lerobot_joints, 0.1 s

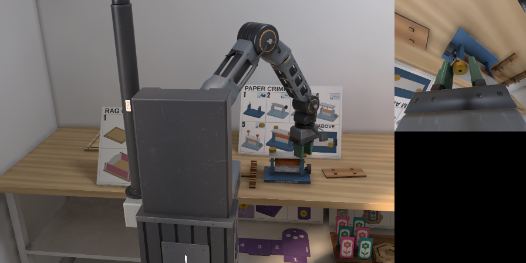R joints 45 37 107 0 36 -93, 370 -314 112, 0 0 -100, -74 67 0, 35. Torso joints 563. Base. Camera -1130 -235 799, 91 19 -37, 19 -98 -4
{"j1.pos": 45.5, "j2.pos": 37.3, "j3.pos": 107.5, "j4.pos": 0.2, "j5.pos": 35.5, "j6.pos": -93.4, "grip.pos": 37, "t1.pos": 562.7, "forward.pos": 0.0, "left.pos": 0.0, "turn_left.pos": 0.0}

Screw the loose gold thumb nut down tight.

{"j1.pos": 45.3, "j2.pos": 37.2, "j3.pos": 107.5, "j4.pos": -0.1, "j5.pos": 35.6, "j6.pos": -122.3, "grip.pos": 37, "t1.pos": 562.7, "forward.pos": 0.0, "left.pos": 0.0, "turn_left.pos": 0.0}
